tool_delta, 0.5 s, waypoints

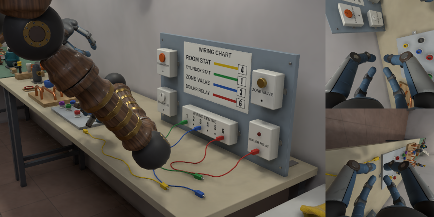R -300 529 1557, -43 65 62, 32 -54 78, 37, tips 0 -28 178, 28 0 179, 0 28 179, -29 0 179. L -337 283 1779, 72 65 23, -23 54 -81, 38, tips 0 29 179, 29 0 179, 0 -28 179, -29 0 179. Base. Camera 632, 0 30 95, 100 1 0

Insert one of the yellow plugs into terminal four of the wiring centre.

R499497605501499500499t500500500i500500500m500500500r500500500 L500500500500500500501t500500499i500500500m500500500r500500500 B500500500
